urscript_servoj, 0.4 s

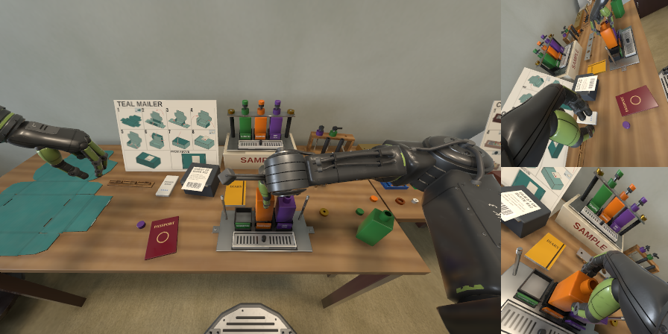R joints 92 28 -87 128 56 -98 97, 404 -40 140, 1 0 -100, 100 0 1, 44, tips 14 15 124, 24 73 125, 7 74 125, -10 43 56, -22 42 50. L joints 97 84 -75 95 121 -86 -46, 399 399 238, 0 0 -100, -47 88 -1, 14, tips 15 -32 124, 23 -61 126, 7 -61 125, -10 -40 66, -21 -39 59. Torso joints 356. Base. Head 0 43. Camera 105 2 531, 73 0 -68, 0 -100 0
servoj([1.6002, 0.4847, -1.5225, 2.2339, 0.9797, -1.7024, 1.6930]) # right
rq_move(139) # right
set_thumb([0.014, 0.015, 0.124]) # right
set_index([0.024, 0.073, 0.125]) # right
set_middle([0.007, 0.074, 0.125]) # right
set_ring([-0.010, 0.043, 0.056]) # right
set_little([-0.022, 0.042, 0.050]) # right
servoj([1.6921, 1.4701, -1.3141, 1.6626, 2.1047, -1.5004, -0.8015]) # left
rq_move(218) # left
set_thumb([0.015, -0.032, 0.124]) # left
set_index([0.023, -0.061, 0.126]) # left
set_middle([0.007, -0.061, 0.125]) # left
set_ring([-0.010, -0.040, 0.066]) # left
set_little([-0.021, -0.039, 0.059]) # left
set_torso([0.356])
set_base([0.000, 0.000, 0.0000])
set_head([0.0000, 0.7488])

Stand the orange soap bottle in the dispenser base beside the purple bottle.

servoj([1.5742, 0.4791, -1.5544, 2.2367, 0.9301, -1.6984, 1.7042]) # right
rq_move(178) # right
set_thumb([0.017, 0.053, 0.113]) # right
set_index([0.022, 0.053, 0.120]) # right
set_middle([0.005, 0.054, 0.118]) # right
set_ring([-0.010, 0.044, 0.056]) # right
set_little([-0.021, 0.042, 0.050]) # right
set_index([0.023, -0.062, 0.125]) # left
set_middle([0.006, -0.061, 0.124]) # left
set_base([0.000, 0.000, 0.0001])
set_head([0.0017, 0.7491])
